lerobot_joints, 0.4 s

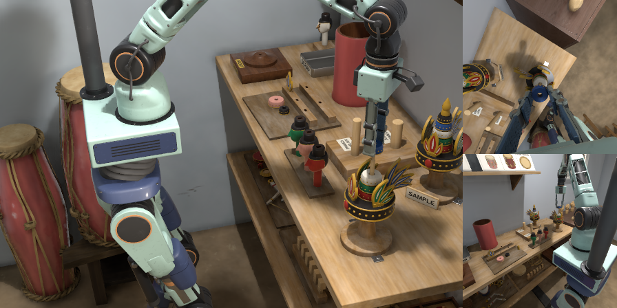R joints 30 37 -15 75 9 70 1, 481 -363 277, 0 0 -100, -71 -70 0, 38. Torso joints 425. Base. Camera -64 -1462 1045, 17 82 -55, 97 -23 -4
{"j1.pos": 29.7, "j2.pos": 36.9, "j3.pos": -14.6, "j4.pos": 74.8, "j5.pos": 9.3, "j6.pos": 69.7, "j7.pos": 0.6, "grip.pos": 27, "t1.pos": 424.8, "forward.pos": 0.0, "left.pos": 0.0, "turn_left.pos": 0.0}

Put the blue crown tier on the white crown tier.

{"j1.pos": 29.8, "j2.pos": 37.1, "j3.pos": -14.6, "j4.pos": 74.9, "j5.pos": 9.3, "j6.pos": 69.0, "j7.pos": 0.5, "grip.pos": 1, "t1.pos": 424.8, "forward.pos": -0.1, "left.pos": 0.0, "turn_left.pos": 0.0}
